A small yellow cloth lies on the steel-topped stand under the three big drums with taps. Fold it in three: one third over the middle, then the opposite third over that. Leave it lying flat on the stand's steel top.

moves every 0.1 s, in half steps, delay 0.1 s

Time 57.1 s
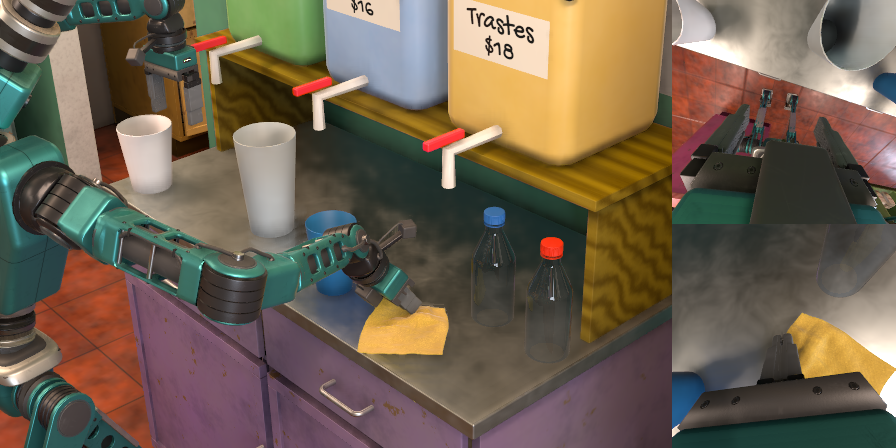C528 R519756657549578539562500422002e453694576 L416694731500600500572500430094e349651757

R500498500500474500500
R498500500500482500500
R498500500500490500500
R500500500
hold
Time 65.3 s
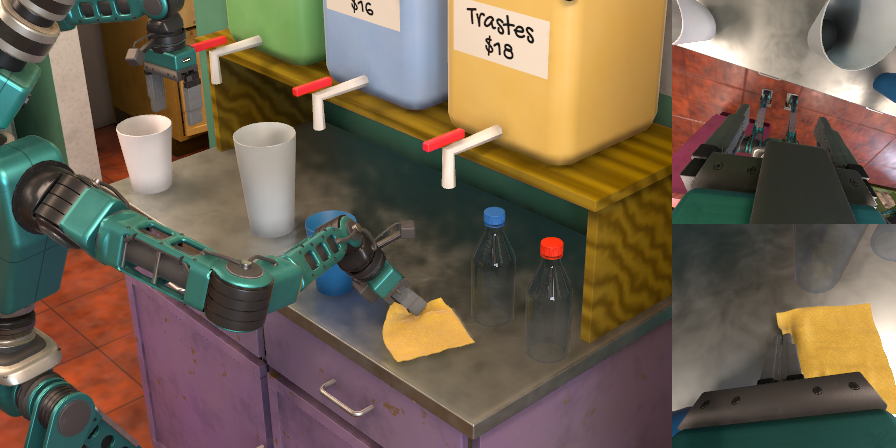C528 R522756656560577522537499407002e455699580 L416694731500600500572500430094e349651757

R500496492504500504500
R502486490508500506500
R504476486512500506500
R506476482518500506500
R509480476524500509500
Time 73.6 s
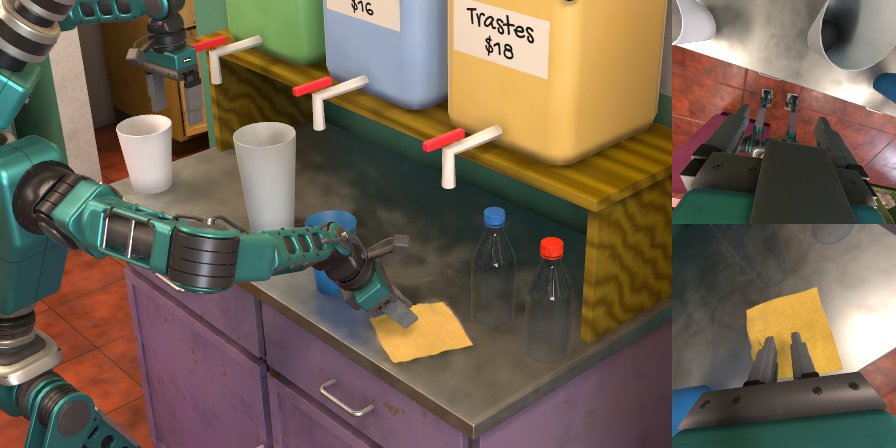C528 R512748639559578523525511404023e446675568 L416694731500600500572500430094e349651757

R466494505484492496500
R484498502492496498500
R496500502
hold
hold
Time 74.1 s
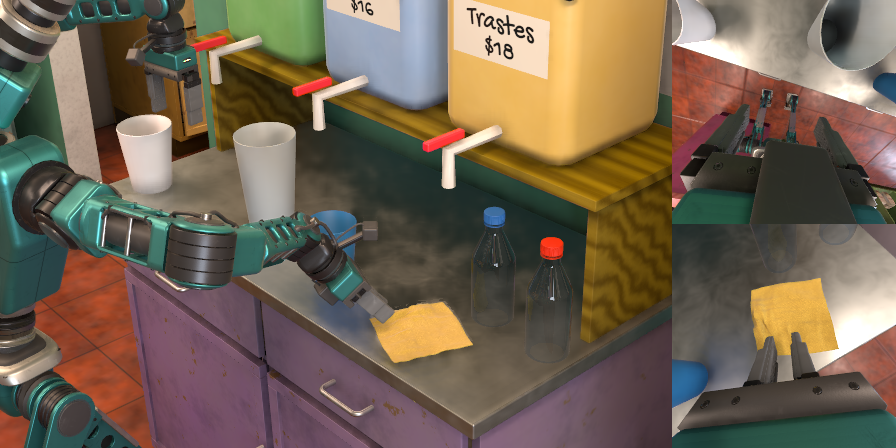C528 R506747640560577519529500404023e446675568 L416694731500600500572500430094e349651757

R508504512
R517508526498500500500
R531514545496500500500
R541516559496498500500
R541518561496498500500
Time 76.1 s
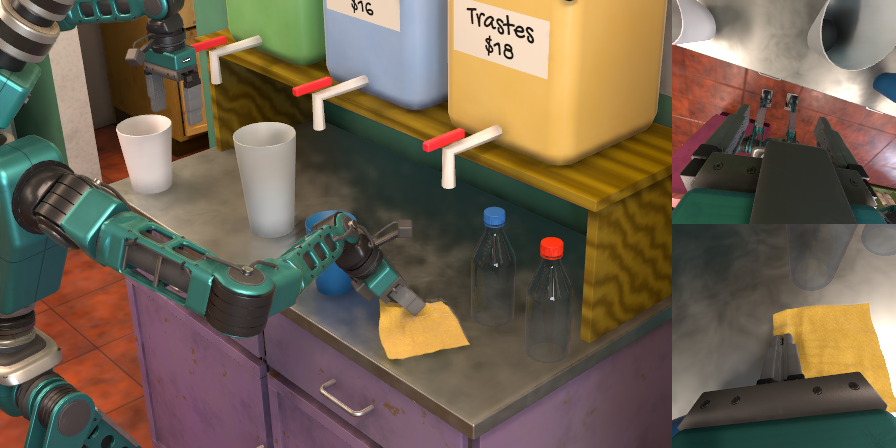C528 R521756656561577518530498405002e455702582 L416694731500600500572500430094e349651757

R498510496
hold
hold
R500502494500500502500
R500494490502502502500
R502482488506502502500
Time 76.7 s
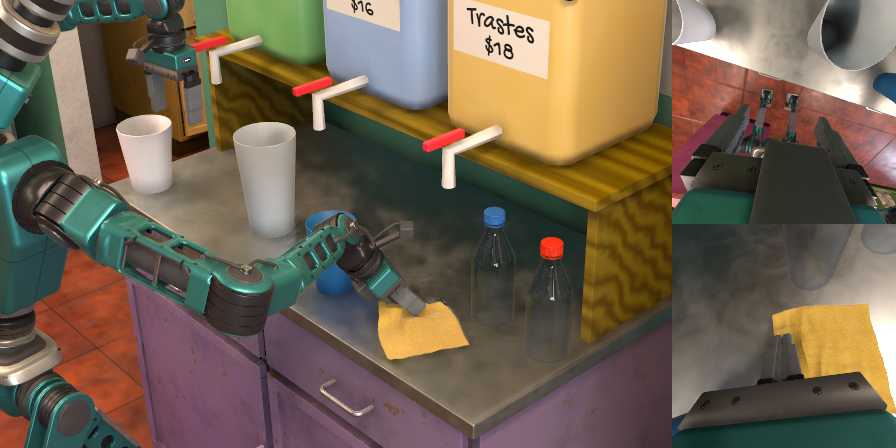C528 R521756655560578518530499405002e455701581 L416694731500600500572500430094e349651757

R504470484510502502500
R506472478512504504500
R509478470516504504500
R511482464518502504500
R511486462520502506500
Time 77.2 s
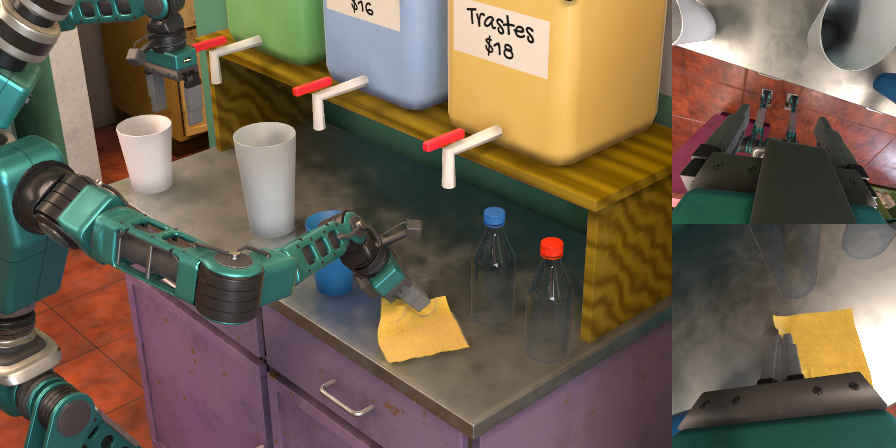C528 R523749649559577526527511404002e452693575 L416694731500600500572500430094e349651757

R511494460520502506500
R511502460520502504500
R511508462518504504500
R511512466516504504500
R509518470514504502500
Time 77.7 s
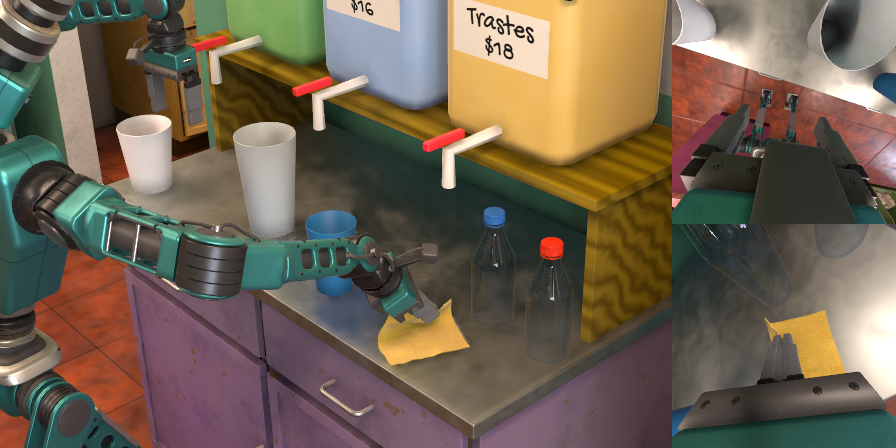C528 R526750638555574539523531408002e448679569 L416694731500600500572500430094e349651757

R507520476512504500500
R504516482508502500500
R502514488504502502500
R502508494
hold
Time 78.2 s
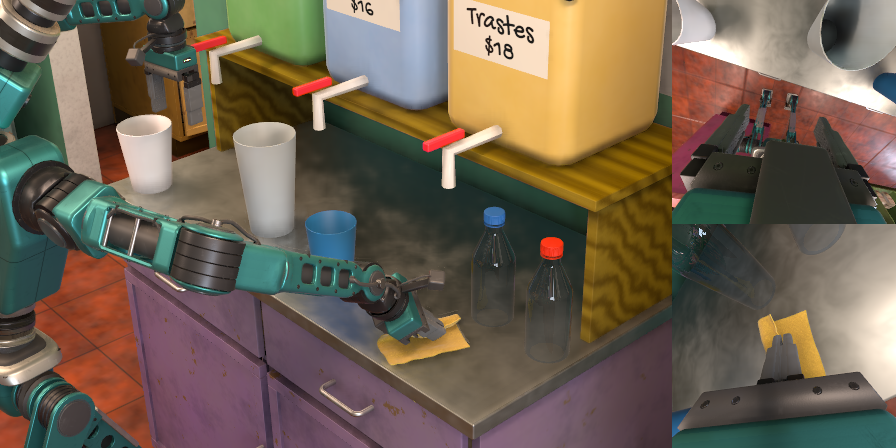C528 R527754633556571542521537410002e447678569 L416694731500600500572500430094e349651757

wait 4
R500500502
hold
hold
R500500500500500500510
R500500500500500500507
hold
hold
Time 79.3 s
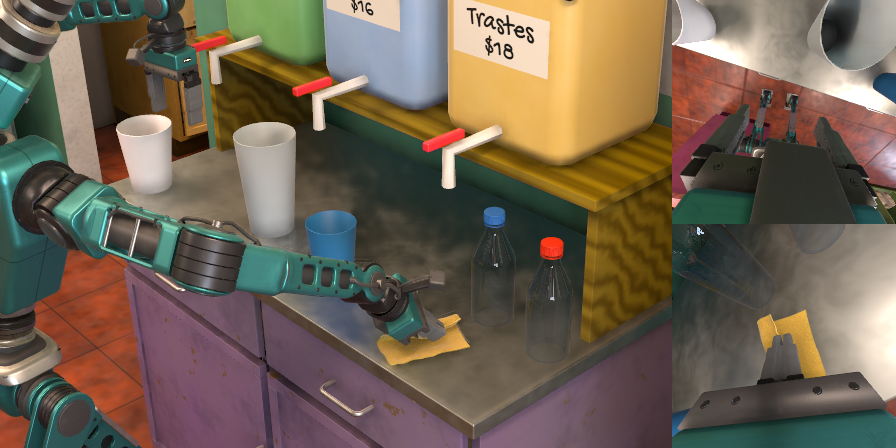C528 R527754633556572542521537410008e447678569 L416694731500600500572500430094e349651757

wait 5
R500500498
hold
hold
hold
R502496496496500500506
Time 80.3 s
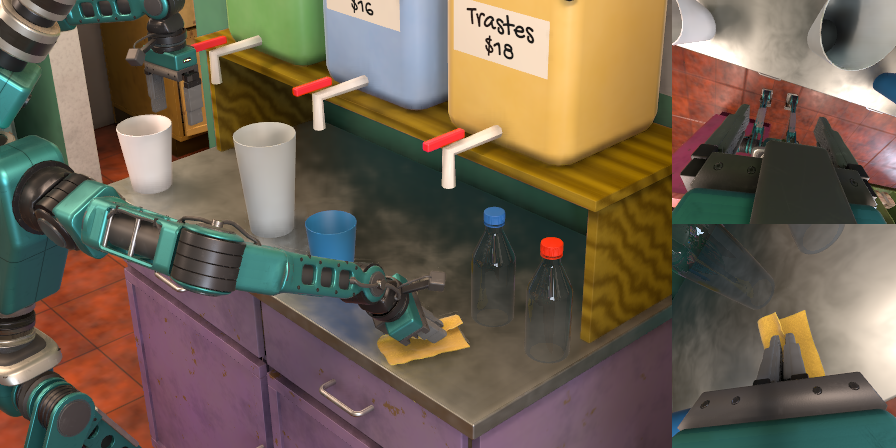C528 R527754633556572542521537410008e447678569 L416694731500600500572500430094e349651757

R502490490494502500517
R500482486496510502500
R498476484498520508519
R496474486506534518500
R492476494511548526510
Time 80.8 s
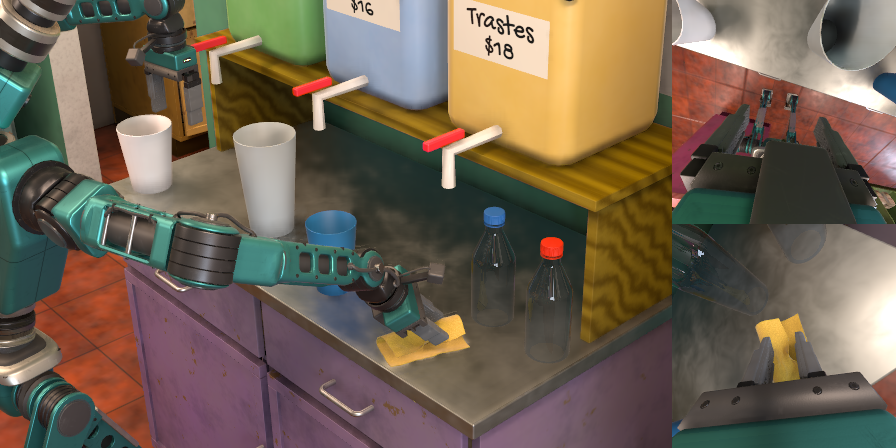C528 R527749630556576533504537407033e446675568 L416694731500600500572500430094e349651757

R490484500511554528500
R488494506509556530509
R488500510507558530500
R488500512505560530508
R486502512505560532500
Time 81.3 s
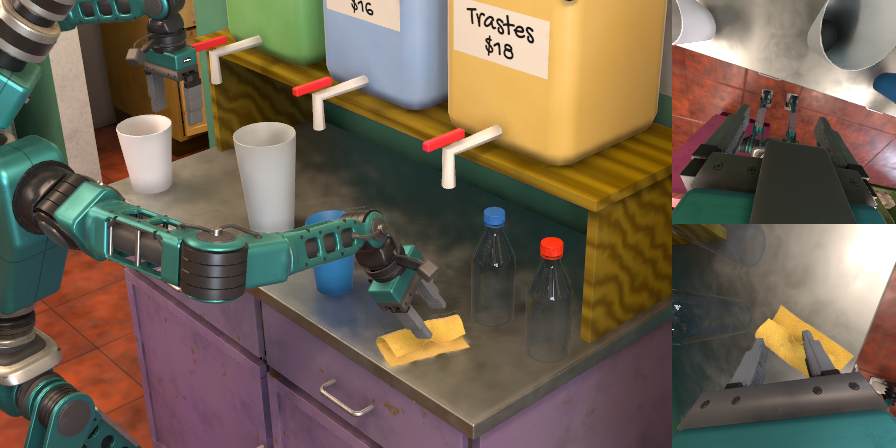C528 R524746631546588513450538422054e449682570 L416694731500600500572500430094e349651757

R486502514505558532509
R486502514505558530500
R484502514503556530504
R486502512501544524500e521526542
R492500508502528516500e513508526
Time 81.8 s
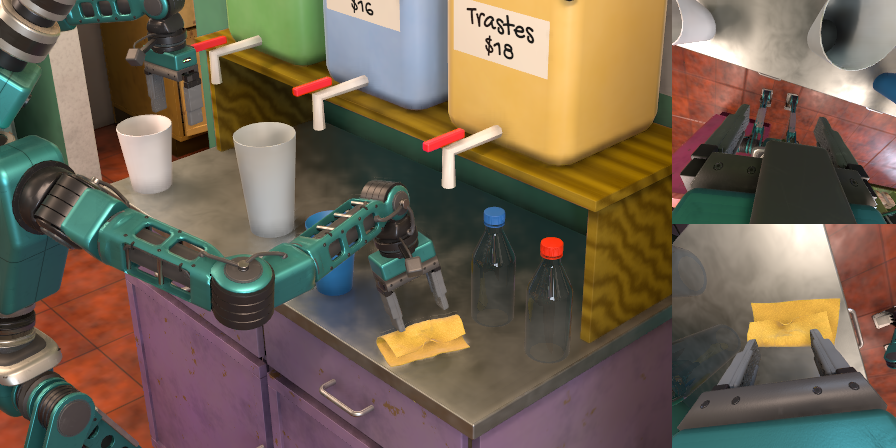C528 R520747635522598499409520463071e456699582 L416694731500600500572500430094e349651757

R496498502502514508500e506504512
hold
hold
hold
R502506500498496504500
R504512502496490508500
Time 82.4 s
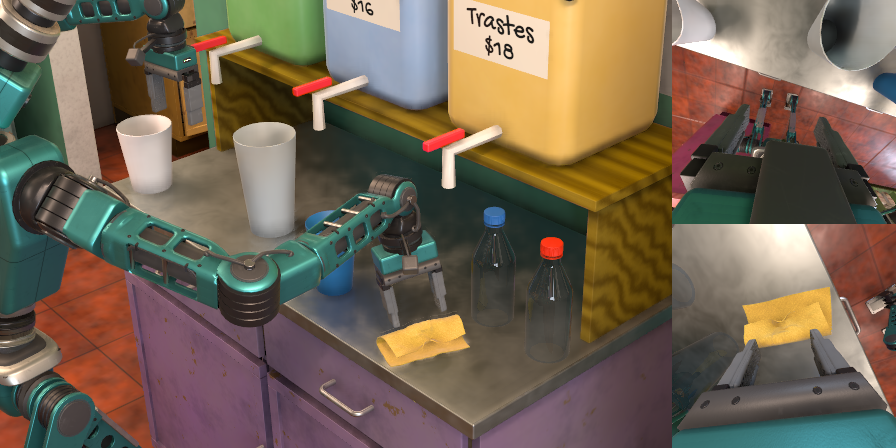C528 R520747636516599498405515472071e458701587 L416694731500600500572500430094e349651757

R506520504494484514500
R508522502494482518500
R504524504496484514500
R500524504496490508500
R498518506498498504500
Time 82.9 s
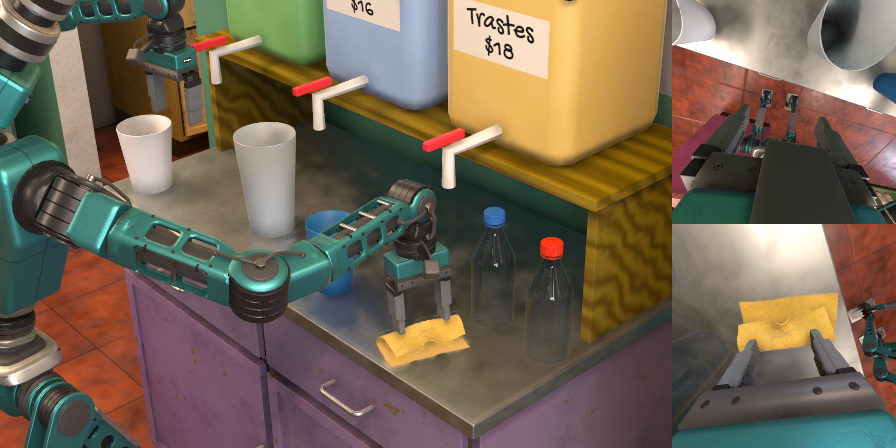C528 R521752637504600494409501458071e461705595 L416694731500600500572500430094e349651757

R496512510500506502500
R492508514500510500500
R490506516500510500503
R492504516500508500500
R494504514500508500500
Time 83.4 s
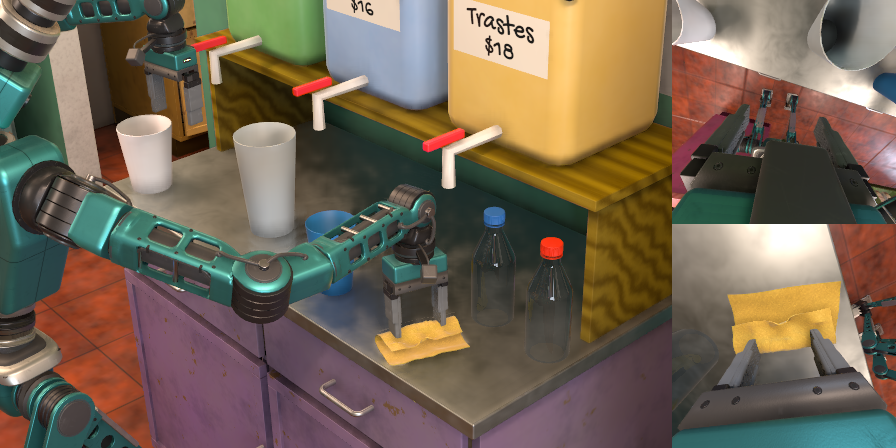C528 R519755639502600494407500463071e461706597 L416694731500600500572500430094e349651757

R494504510500506500500
R494504508500504500500
hold
hold
hold
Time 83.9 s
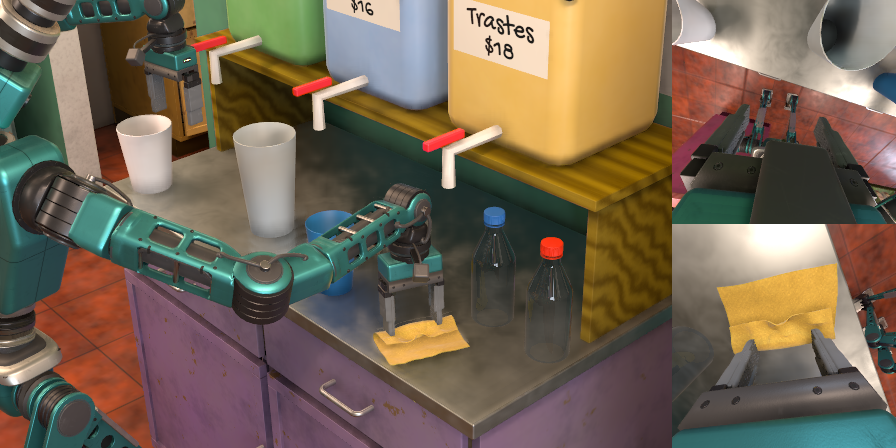C528 R518756642502600494405500468074e461707598 L416694731500600500572500430094e349651757

R500506500
R500510502
R498512502500502500500
R498508502
hold
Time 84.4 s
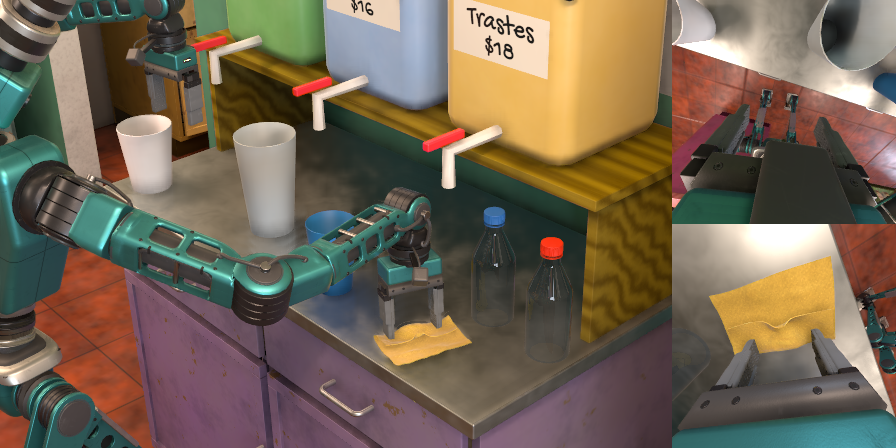C528 R518758642502600494405500469074e461708598 L416694731500600500572500430094e349651757

R500500500500500500510
R500492500
R500484500500500500520
R500490500
R500502500
R500512500
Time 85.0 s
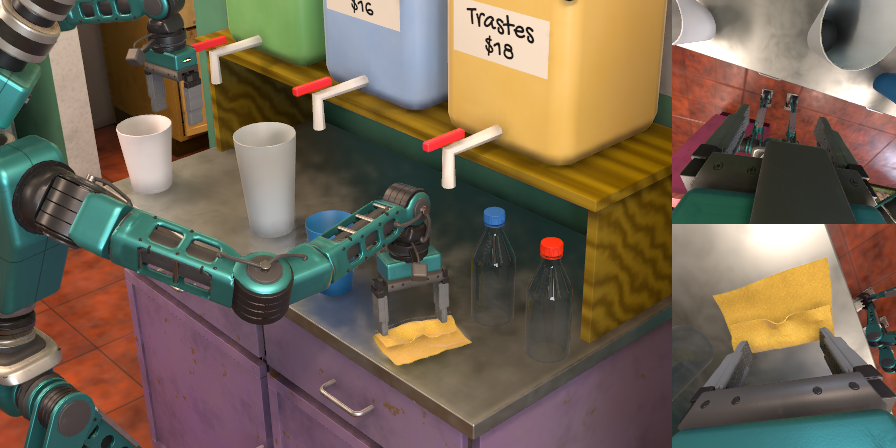C528 R517756642502600494405500469094e461707597 L416694731500600500572500430094e349651757

R500514500
R500510500
R500502500500500500496
R500496498
R500486498500500500490
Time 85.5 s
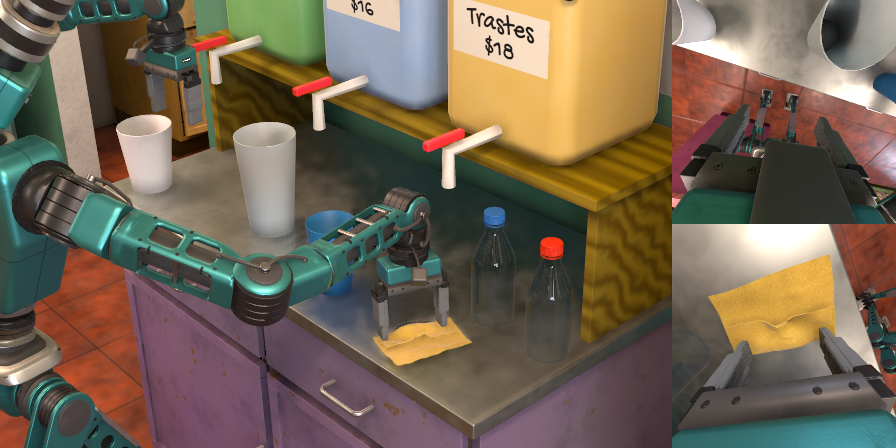C528 R518758642502600494405500469094e461708597 L416694731500600500572500430094e349651757

R500478500500500500490
R500478502500500500494
R500488500
hold
R500500500
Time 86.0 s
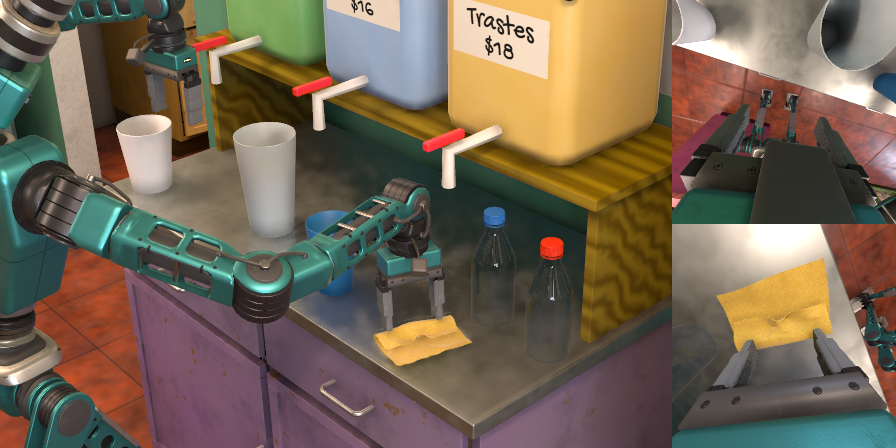C528 R518754642502600494405500469078e461706597 L416694731500600500572500430094e349651757

R500500500500500500486
hold
R500500500
hold
R500500500500500500485
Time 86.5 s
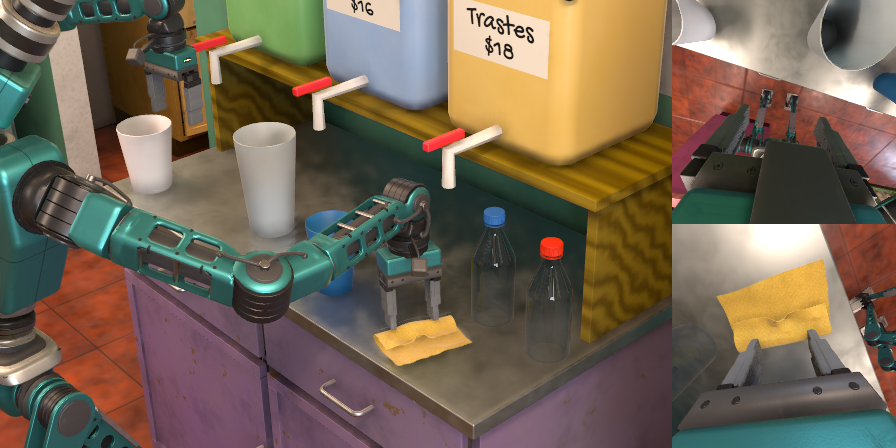C528 R517754642502600494405500469064e461706597 L416694731500600500572500430094e349651757

hold
hold
hold
R500500500500500500484
hold
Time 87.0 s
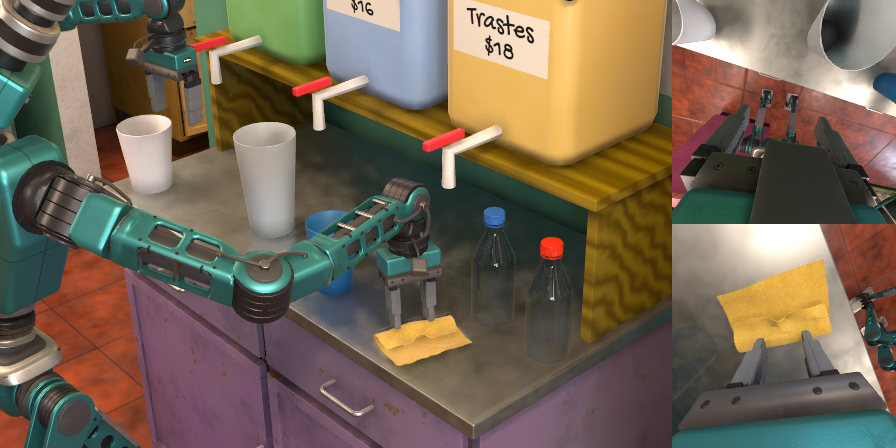C528 R517754642502600494405500469049e461706597 L416694731500600500572500430094e349651757

hold
hold
R500502500500500500493
R500506500
R500512500
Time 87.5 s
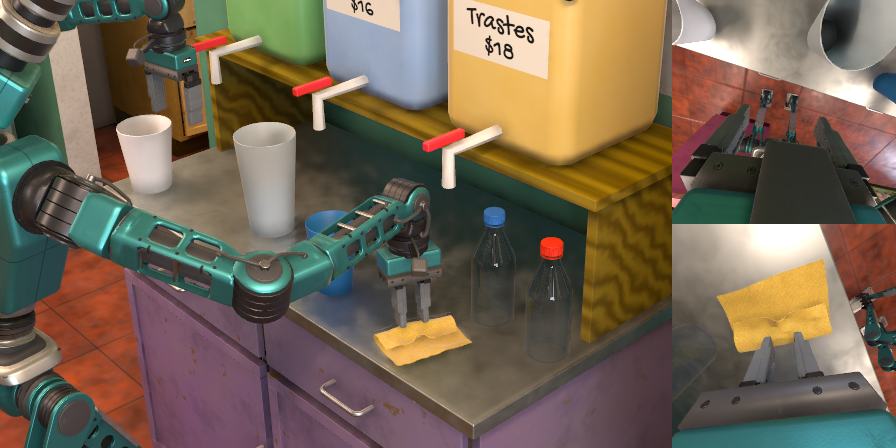C528 R518754642502600494405500469026e461707597 L416694731500600500572500430094e349651757

R500518500
R500522500
R500516500
R500510500
hold
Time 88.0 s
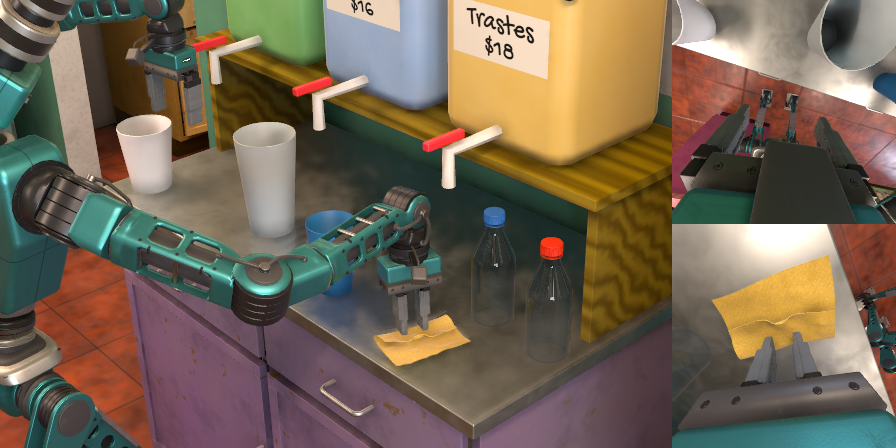C528 R518758642502600494405500469026e461708598 L416694731500600500572500430094e349651757

R500504500
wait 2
R500496500
R500486498498498500500
R500474494498492496500
R498466488496482492497
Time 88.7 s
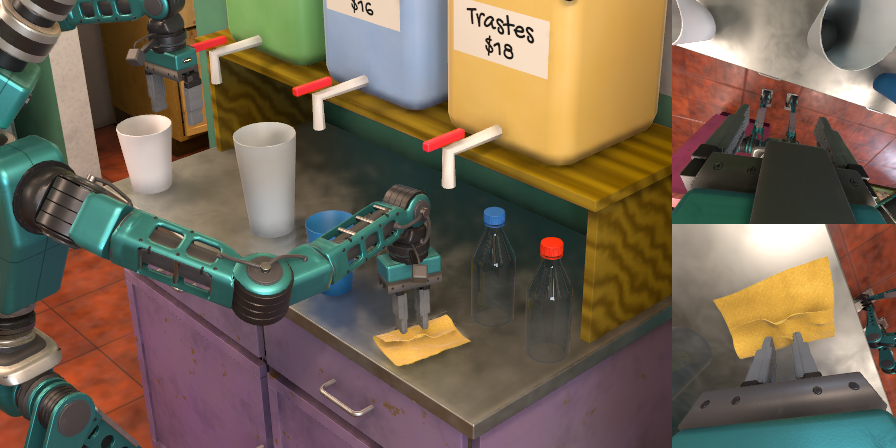C528 R518755642504600493406501466026e461707597 L416694731500600500572500430094e349651757

R497472476492466488500
R495482468490452482500
R493486466490444478500
R493486466489442478500
R491486470489442478500
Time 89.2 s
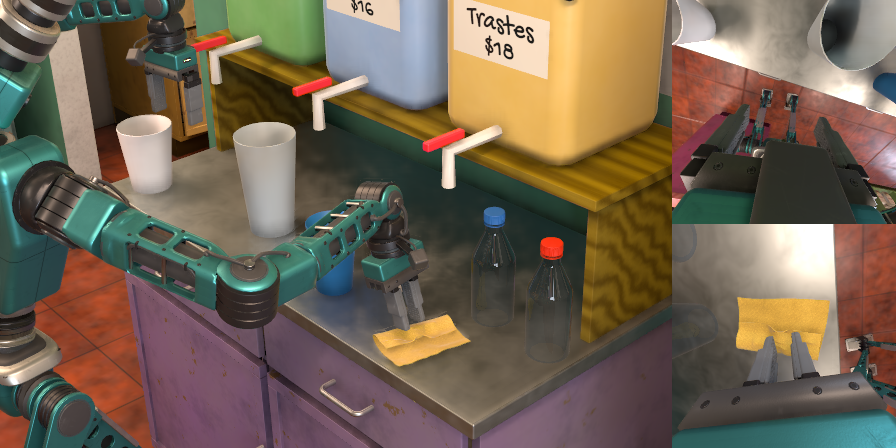C528 R516750634523597490427510432023e457700585 L416694731500600500572500430094e349651757

R487490476489440476500
R482494484489442476500
R478496492489442478500
R476496497489442478500
R474496499489444478500
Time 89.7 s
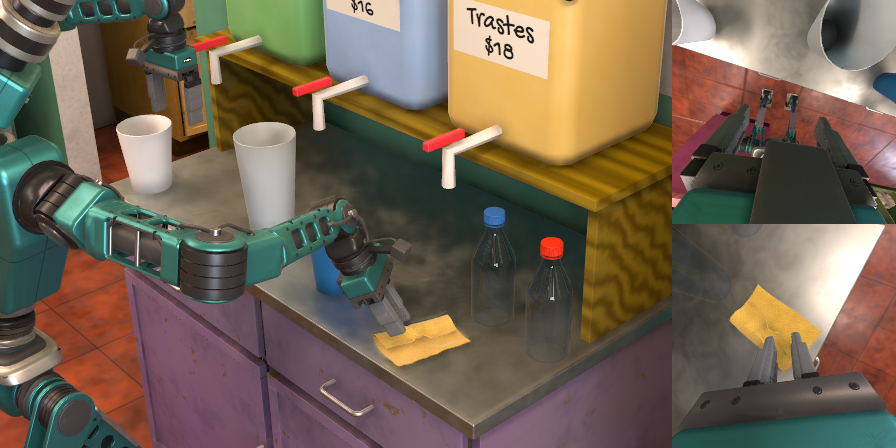C528 R511747629550587501484510402023e447677569 L416694731500600500572500430094e349651757

R474498499489444478500
R474498499488446480500e470450485
R480498500492458484500
R488498500496474490500
R494500500498488496500
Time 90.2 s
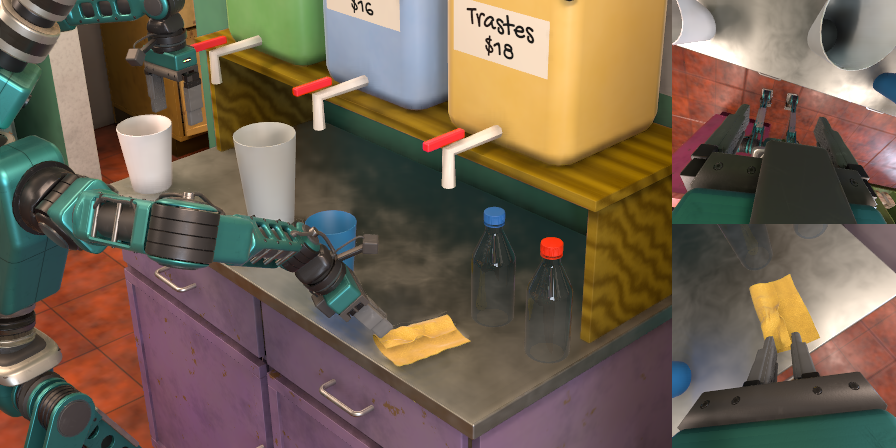C528 R505747629560578517526501404023e441666566 L416694731500600500572500430094e349652757

R498500500500496498500
hold
hold
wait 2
R514504496500496500500
R532508491500492502500
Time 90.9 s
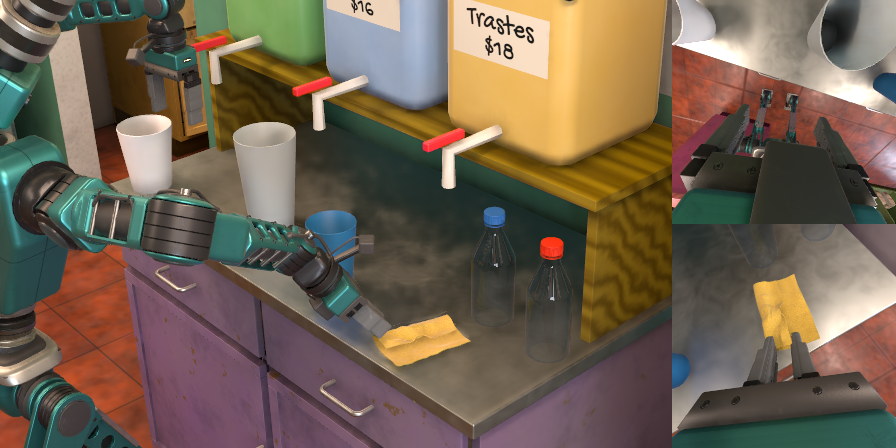C528 R505747629560578519530500405023e440665565 L416694731500600500572500430094e349652757

R550514485502488502500
R562518483504484502497
R564518483504484500500
R558518487504486500500
R542520497
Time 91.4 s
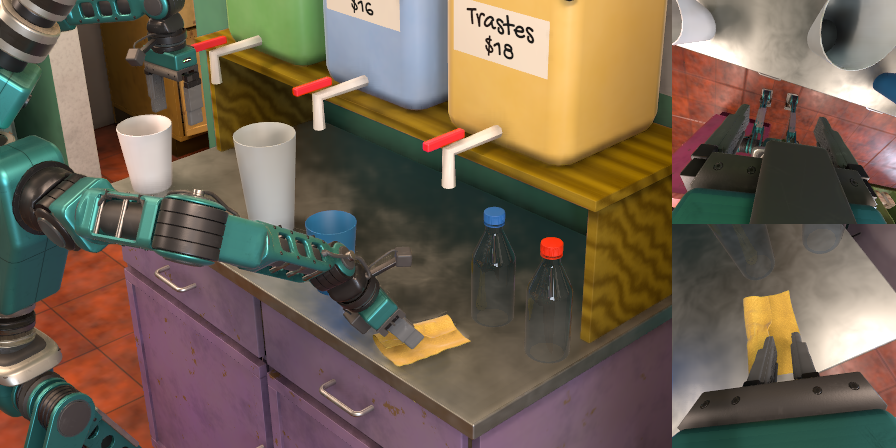C528 R520751625556578529542503409020e445668569 L416694731500600500572500430094e349652757

R526522505500496500500
R512520504
R504516502
R500512500
R498510500500500500496
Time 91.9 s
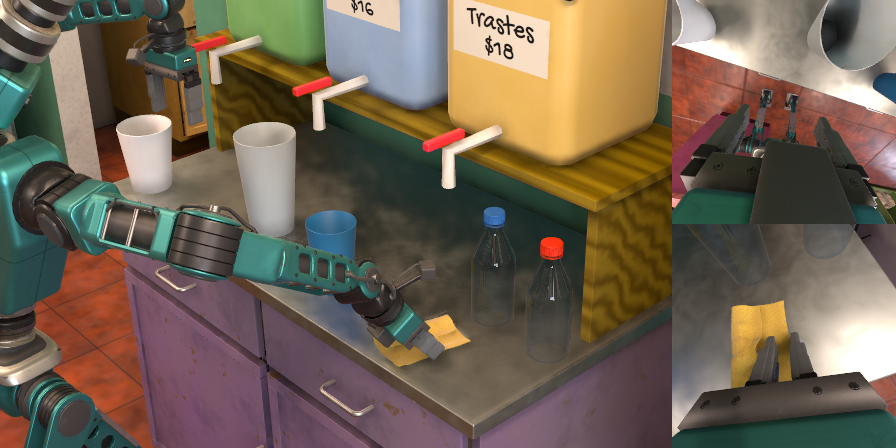C528 R525756626555578531545504411020e447673570 L416694731500600500572500430094e349651757

R498512502
R498512504498500500491
R496510506
R494510506498500502497
R494510506
